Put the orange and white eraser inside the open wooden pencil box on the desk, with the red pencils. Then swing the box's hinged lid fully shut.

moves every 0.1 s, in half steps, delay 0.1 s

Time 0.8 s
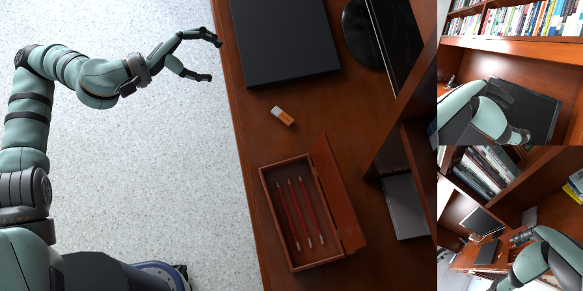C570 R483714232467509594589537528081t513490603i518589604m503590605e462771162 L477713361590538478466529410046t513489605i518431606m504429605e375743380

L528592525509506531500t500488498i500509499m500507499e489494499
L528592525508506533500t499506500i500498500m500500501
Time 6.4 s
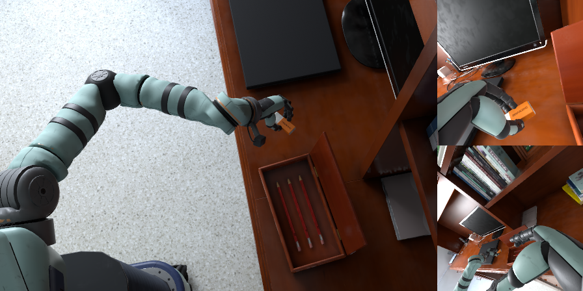C570 R483714232467509594589537528081t513490603i518589604m503590605e461771162 L509788356530594483437506422019t513476604i518445605m504443605e410758370

L496474406497486496500t502491498i499507498m500502499e545518473
L495484403497486496500e548522466
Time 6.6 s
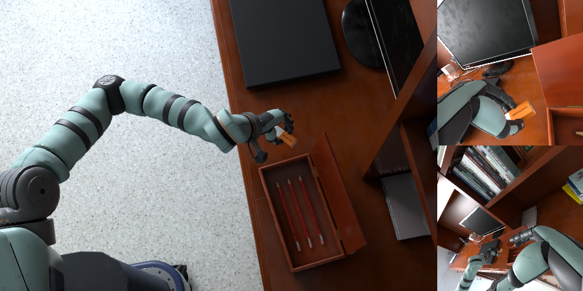C570 R483714232467509594589537528081t513490603i518589604m503590605e462771162 L509786346532593484442506419018t513475604i518445605m504443605e415760367

L497494404496486498500t501491498m500502499e551530456
L498502407496488498500t501492498i500506499e549534448
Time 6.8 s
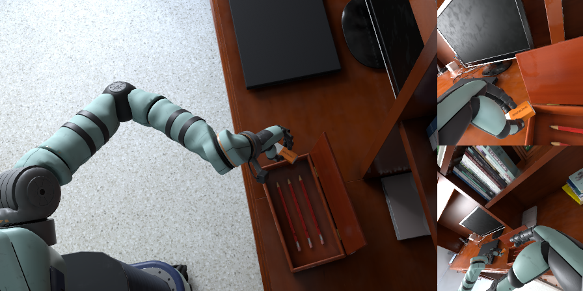C570 R483714232467509594589537528081t513490603i518589604m503590605e462771162 L508785335534593485447506416018t514475604i518445605m504444605e420763363

L496510415499488497500t501493499m500501500e542536447
L496510437499490497500t501494499
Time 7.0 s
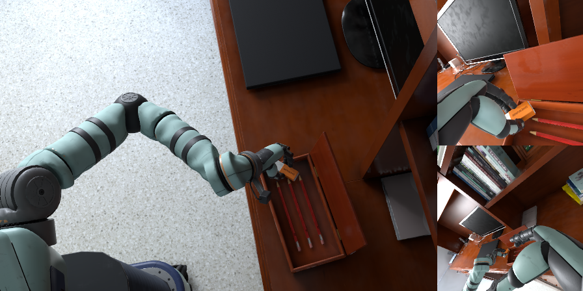C570 R483714232467509594589537528081t513490603i518589604m503590605e462771162 L508786326536592486451506413018t514475604i518445605m504444605e425767357

L497508461498494499500
L498504481i499505498
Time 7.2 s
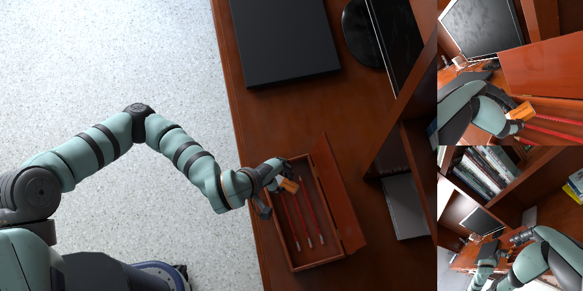C570 R483714232467509594589537528081t513490603i518589604m503590605e462771162 L508788321537592486453506412019t513476604i518445605m504444605e427770354

hold
hold
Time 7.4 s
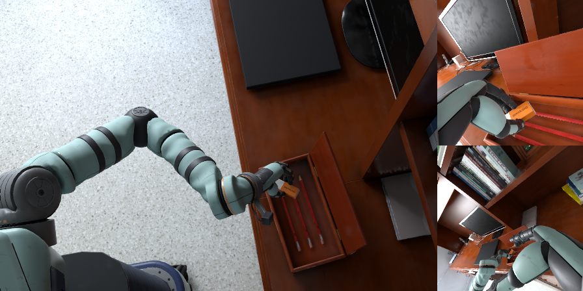C570 R483714232467509594589537528081t513490603i518589604m503590605e462771162 L508788320536592486453506412019t514476604i517445605m504444605e427770353

R497498501
hold
hold
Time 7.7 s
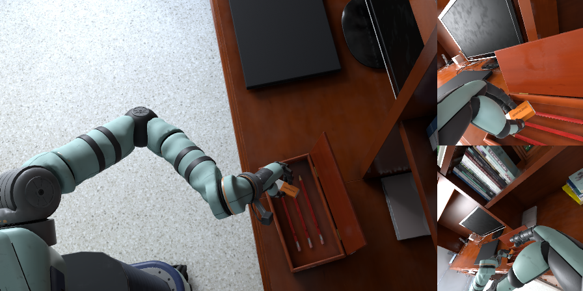C570 R483714232467509594589537528081t513490603i518589604m503590605e462771162 L508788320536592486453505412019t514476604i517445605m504444605e427770353

hold
L497498501
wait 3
L500508500502500501500
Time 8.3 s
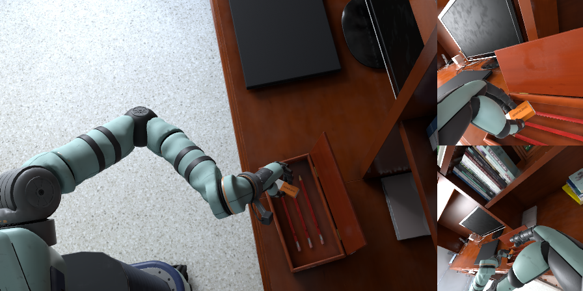C570 R483714232467509594589537528081t513490603i518589604m503590605e462771162 L508788321536592486453505412019t514476604i517445605m504444605e427770353

L501520498503500504500t500493498
L504534497504500506500
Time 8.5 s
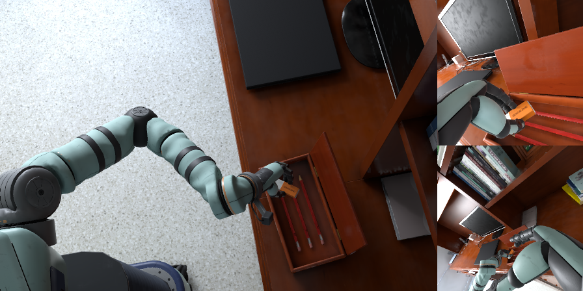C570 R483714232467509594589537528081t513490603i518589604m503590605e462771162 L508790321535593487453506412019t514476604i517445605m504444605e427771353

L505546498504500506500
L505544498504500506500
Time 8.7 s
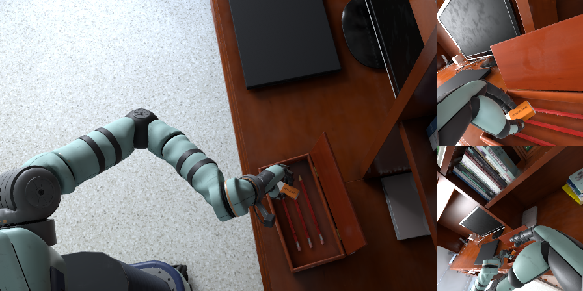C570 R483714232467509594589537528081t513490603i518589604m503590605e462771162 L509795320533594488453506412018t513476604i517445605m504444605e427772351

L503534499t500495499i500504499
L500520500t500498500i500501500m500501500
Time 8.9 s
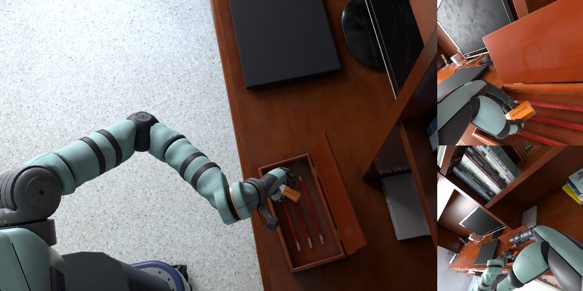C570 R483714232467509594589537528081t513490603i518589604m503590605e462771162 L510800320531595489453506412018t513476604i517445605m504444605e427773350

L497510501t500501500i500499500m500499500
Lt500501500i500499500m500498500
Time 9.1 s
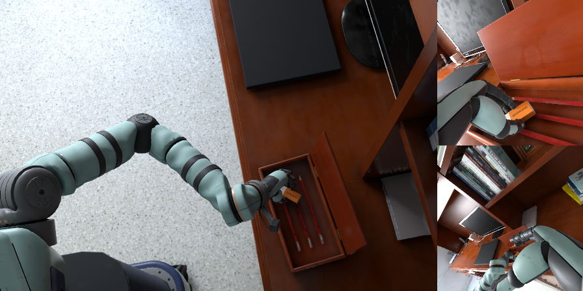C570 R483714232467509594589537528081t513490603i518589604m503590605e462771162 L510802320531594490453506412019t513476604i517445605m504444605e427773350

Lt500502500i500498500m500497500
Lt500503500i500498500m500497500
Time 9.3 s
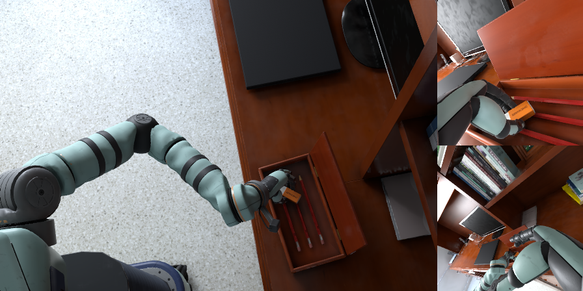C570 R483714232467509594589537528081t513490603i518589604m503590605e462771162 L510802320531594489453506412021t513476604i517443605m504442605e427774350

Lt500505500i500497500
Lt499505500
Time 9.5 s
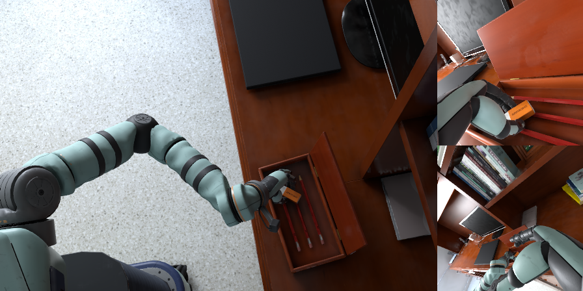C570 R483714232467509594589537528081t513490603i518589604m503590605e462771162 L510802320531594489453506412023t514476604i517442605m504440605e427774350

Lt499506500i500499500
hold
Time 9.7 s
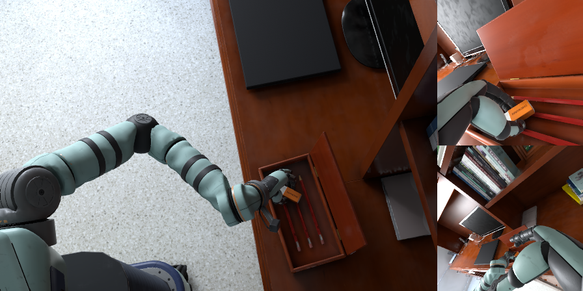C570 R483714232467509594589537528081t513490603i518589604m503590605e462771162 L510802320531594489453506412026t514478604i517440605m504440605e427774350

L496492498e505492503
L496482498502502501500t498503501
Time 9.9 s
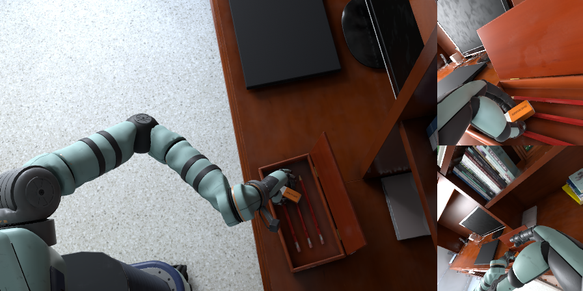C570 R483714232467509594589537528081t513490603i518589604m503590605e462771162 L510802320531594489453506412028t514481604i517440605m504440605e427773351

L501462498504508500500t499501501
L506440496510514498500
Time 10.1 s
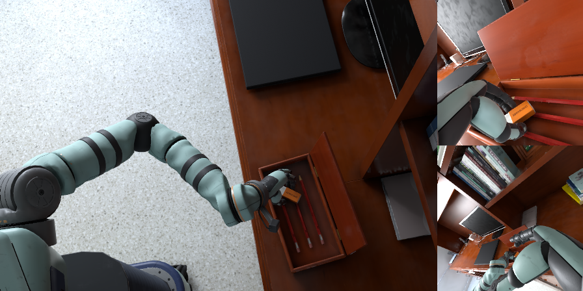C570 R483714232467509594589537528081t513490603i518589604m503590605e462771162 L510800320531595490451506413030t513483604i517440605m504440605e428772351

L516428495517524497500t500499500i500499500
L533422492521534497500
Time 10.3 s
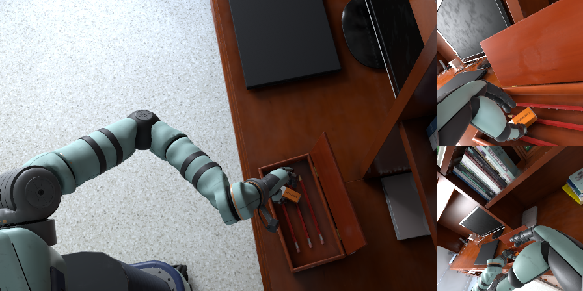C570 R483714232467509594589537528081t513490603i518589604m503590605e462771162 L511793320531595492446511417030t512483605i517440605m504440605e430768352

L543420490526542497500e531438514
L545420491529546497500e529434514
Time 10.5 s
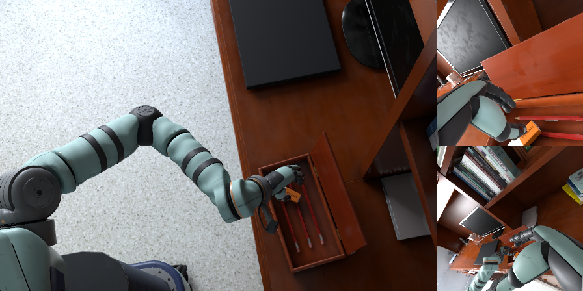C570 R483714232467509594589537528081t513490603i518589604m503590605e462771162 L515785319531595496434518427030t513482605i517440605m504440605e433762354

L548422493529544497500e524440510
L550426494527544496500e524444505
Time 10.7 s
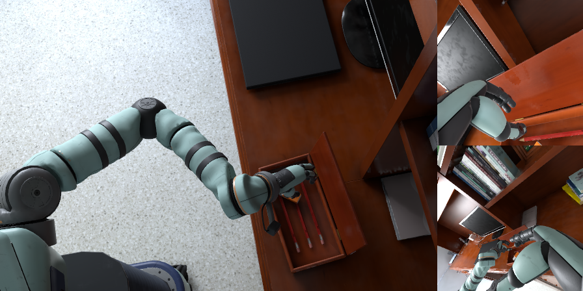C570 R483714232467509594589537528081t513490603i518589604m503590605e462771162 L521776318531595502423526442030t513482605i517440605m504440605e436755355

L552442499524540497500
L557462506520532497500
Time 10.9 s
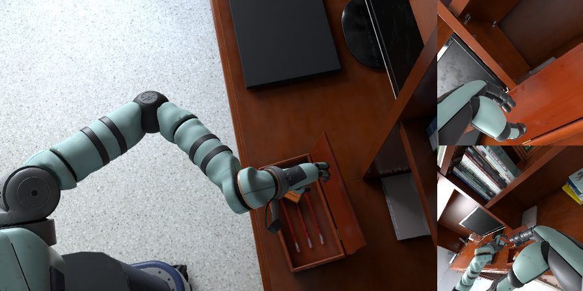C570 R483714232467509594589537528081t513490603i518589604m503590605e462771162 L527769318533594506415533458030t513482605i517440605m504440605e438749355

L553478511513522496500
L536490509508514497500
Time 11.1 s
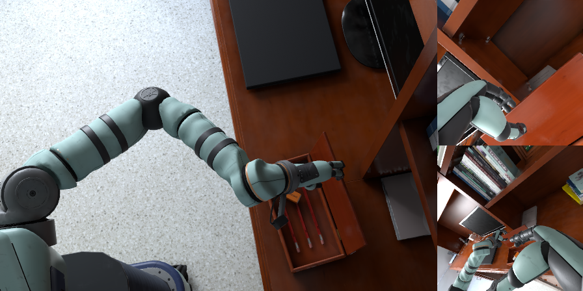C570 R483714232467509594589537528081t513490603i518589604m503590605e462771162 L533766319535593509412536470030t513482605i517439605m504440605e440747354

L519494507504508497500
hold
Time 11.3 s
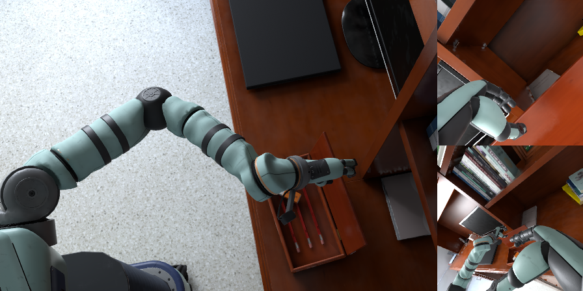C570 R483714232467509594589537528081t513490603i518589604m503590605e462771162 L537765320536593510411537475030t513482605i517439605m504440605e441746354

hold
L497498501500500500500
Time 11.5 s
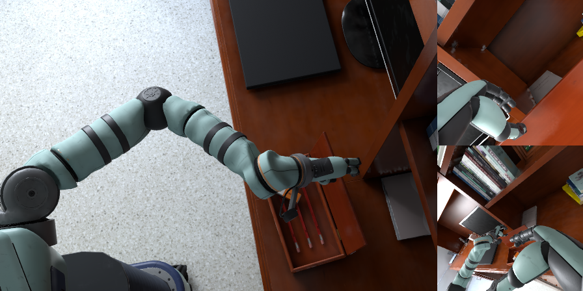C570 R483714232467509594589537528081t513490603i518589604m503590605e462771162 L537765320536593510411538475030t513482605i517439605m504440605e441746354

hold
hold
L496508498
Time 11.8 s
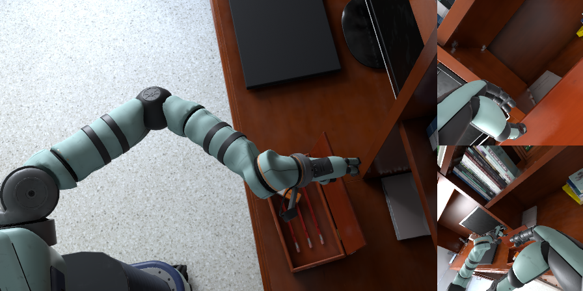C570 R483714232467509594589537528081t513490603i518589604m503590605e462771162 L537765320536593510411538476030t513482605i517439605m504440605e441746354

L493520496
L487530495
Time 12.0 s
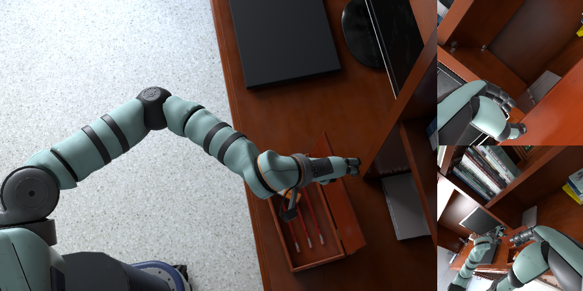C570 R483714232467509594589537528081t513490603i518589604m503590605e462771162 L537767320536593510411537475030t513482605i517439605m504440605e440747354

L474536494501500498500
L454526488502500496500
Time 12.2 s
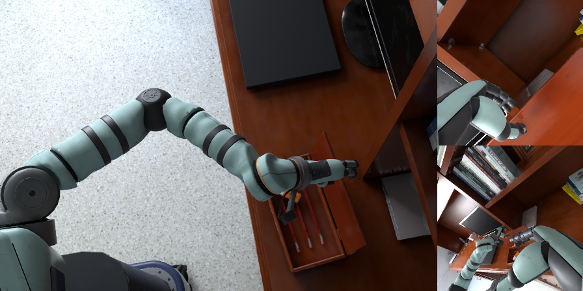C570 R483714232467509594589537528081t513490603i518589604m503590605e462771162 L536771319536593510411538476030t513482605i517439605m504440605e439750355

L437512484501500494500e470516523
L425508480502500492500
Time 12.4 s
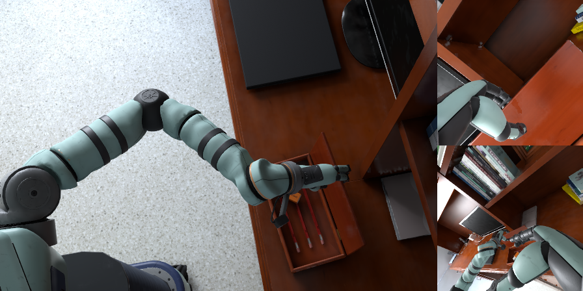C570 R483714232467509594589537528081t513490603i518589604m503590605e462771162 L530773318538592511411540476030t513482605i517439605m504440605e435752357

L423516479503500490500
L431532481503500490500
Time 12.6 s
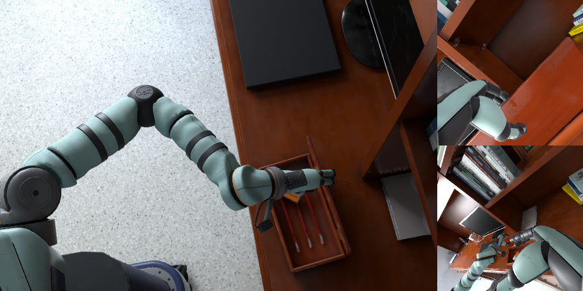C570 R483714232467509594589537528081t513490603i518589604m503590605e462771162 L522775316542590511413543476030t513482605i517439605m504440605e431755360

L441548484503500490500
L451558486503500490500
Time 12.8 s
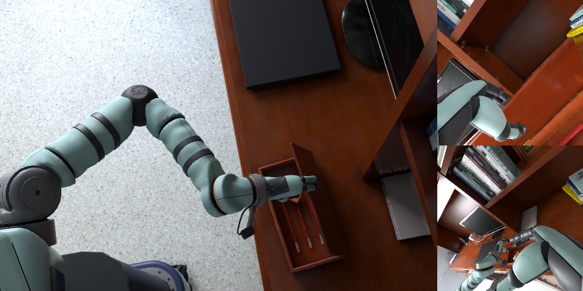C570 R483714232467509594589537528081t513490603i518589604m503590605e462771162 L515779314545588512415547477030t513482605i517439605m504440605e426760361

L459558488502500492500e470534501
L463550488
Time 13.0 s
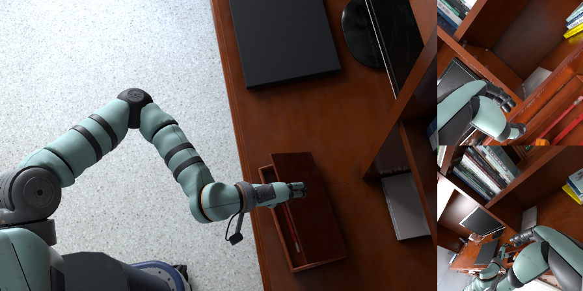C570 R483714232467509594589537528081t513490603i518589604m503590605e462771162 L510786313548587513417550477030t513482605i517439605m504440605e423764361

L467540490501500498500
L471528492
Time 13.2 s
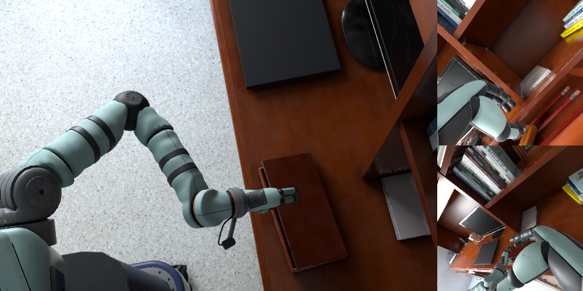C570 R483714232467509594589537528081t513490603i518589604m503590605e462771162 L507791311550586513417551477030t513482605i517439605m504440605e420767361

L472522493499500502500
L474522494
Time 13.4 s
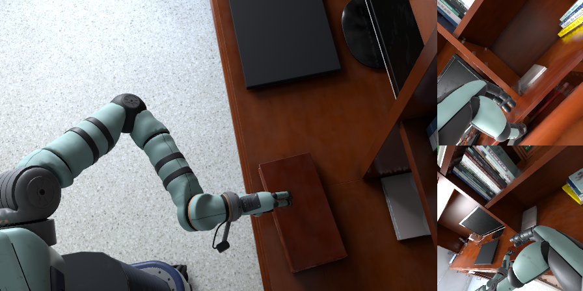C570 R483714232467509594589537528081t513490603i518589604m503590605e462771162 L504794311550586513417552477030t513482605i517439605m504440605e418769361

L479522494501500503500
L484522496
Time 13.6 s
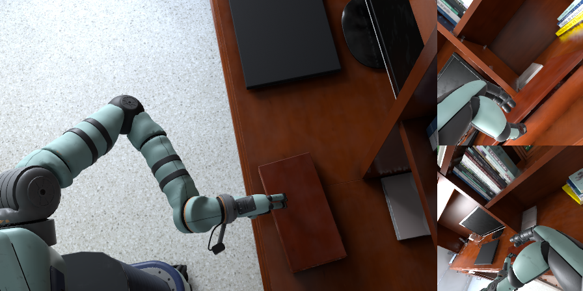C570 R483714232467509594589537528081t513490603i518589604m503590605e462771162 L501797310549586513417551477030t513482605i517439605m504440605e417771360

L490522497499500502500e496502498
L494524499e500502500
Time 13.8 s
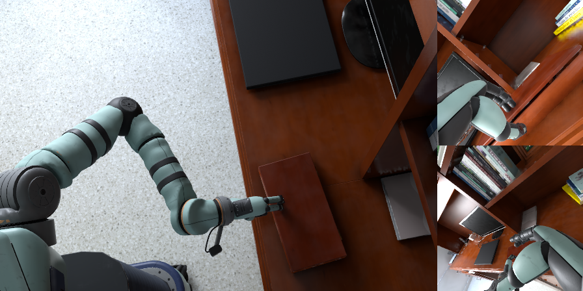C570 R482714232467509594589537528081t513490603i518589604m503590605e462771162 L500799310549586514417551477033t513482605i517437605m504435605e416771360

L497526501i501503500m500506500
Li501505500m500509500
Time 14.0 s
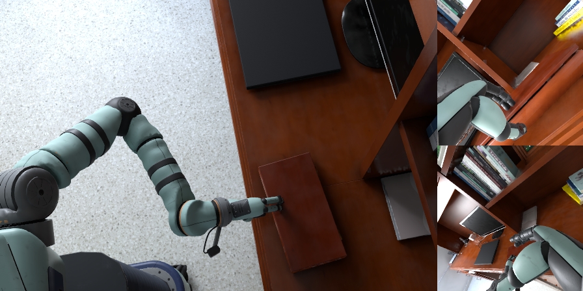C570 R482714232467509594589537528081t513490603i518589604m503590605e462771162 L499800309550586514417552477035t513482605i517436605m503433605e416771360

Li501506500
Lm500510499
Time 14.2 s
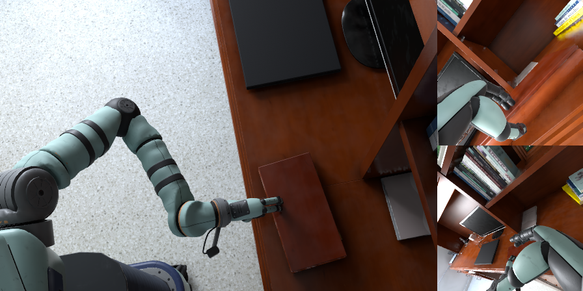C570 R482714232467509594589537528081t513490603i518589604m503590605e462771162 L499800309551585514418552478035t513482605i518436606m504434605e416771360

Li500507499m500511499
Lm500512499
L501508503i500508499m500513499
L499496506t500505500i501503499m500508499
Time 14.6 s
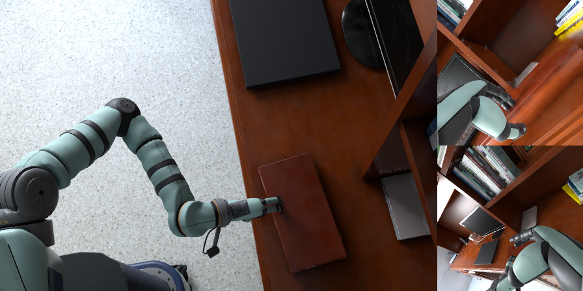C570 R482714232467509594589537528081t513490603i518589604m503590605e462771162 L499800309550585514418552478034t513482605i518437606m503434606e416771360

L495474511497500510500t500510500i501496499m500502499
L488448514497500510500i501492500m500499499e503468517
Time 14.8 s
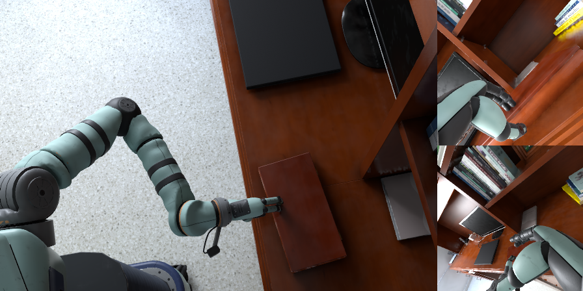C570 R483714232467509594589537528081t513490603i518589604m503590605e462771162 L499799310548586513417550477033t512484605i518440605m504438606e416770362

L482426518496500507500i500491500m500492500e502458523
L480420521498500508500m500492500e500454527
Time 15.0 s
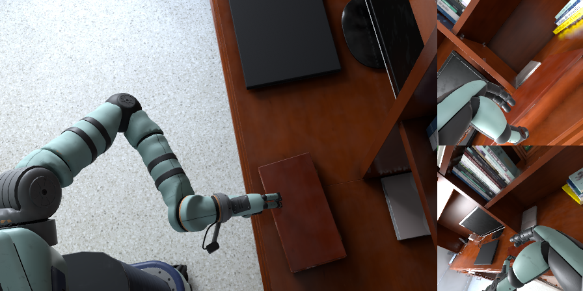C570 R483714232467509594589537528081t513490603i518589604m503590605e462771162 L498792312546588512415547477043t512490605i519433605m503437605e416766364

L481422524498500508500i499497500e500452527
L481428524498500508500
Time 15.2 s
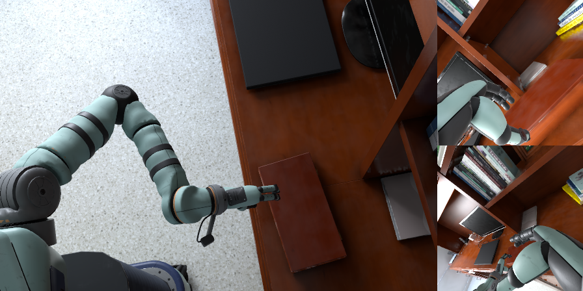C570 R482714232467509594589537528081t513490603i518589604m503590605e462771162 L496784314543589512414545477048t512492605i518430605m503431605e415760367

L486446520499500506500
L489464512500500504500
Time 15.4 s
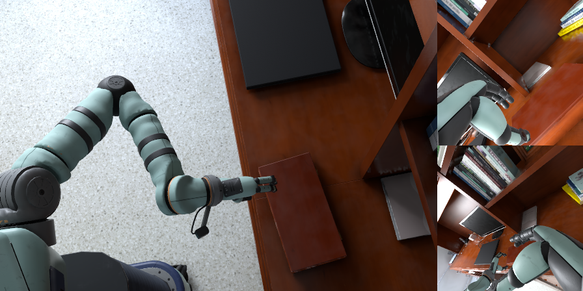C570 R483714232467509594589537528081t513490603i518589604m503590605e462771162 L494777317541591511412542476050t512492605i518429605m503430605e415756370

L493480505
hold
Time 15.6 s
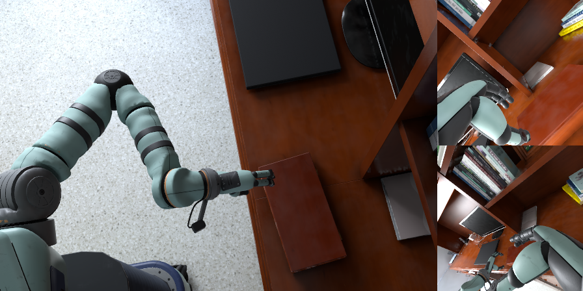C570 R483714232467509594589537528081t513490603i518589604m503590605e462771162 L493774318539591511412541476050t512492605i518429605m503430605e415754370

hold
hold
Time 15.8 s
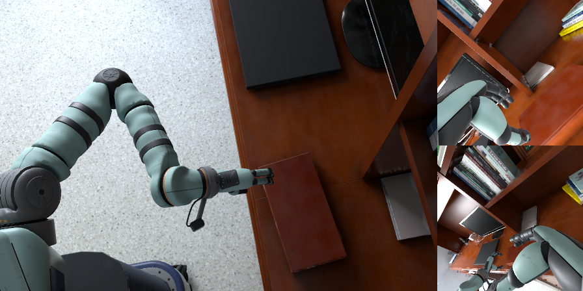C570 R483714232467509594589537528081t513490603i518589604m503590605e462771162 L493774318539591511412541476050t512492605i518429605m503430605e415754370

hold
hold
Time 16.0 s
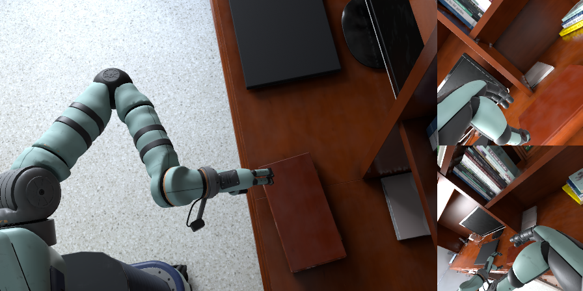C570 R483714232467509594589537528081t513490603i518589604m503590605e462771162 L493774318539591511412541476050t512492605i518429605m503430605e415754370

hold
hold
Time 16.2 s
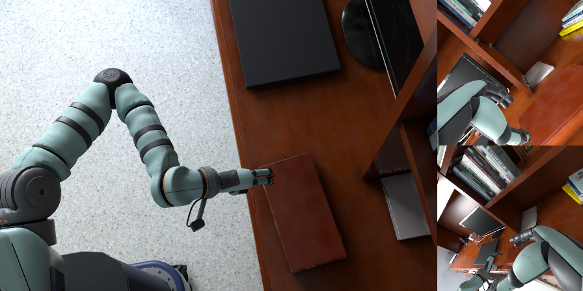C570 R483714232467509594589537528081t513490603i518589604m503590605e462771162 L493774318539591511412541476050t512492605i518429605m503430605e415754370

hold
hold
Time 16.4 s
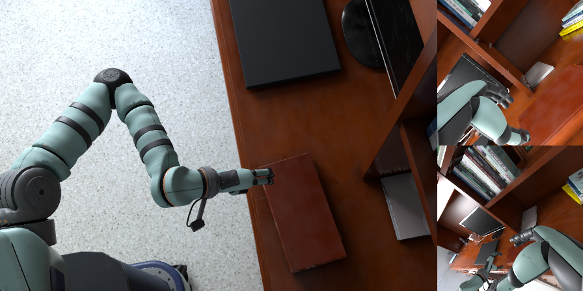C570 R483714232467509594589537528081t513490603i518589604m503590605e462771162 L493774318539591511412541476050t512492605i518429605m503430605e415754370

done
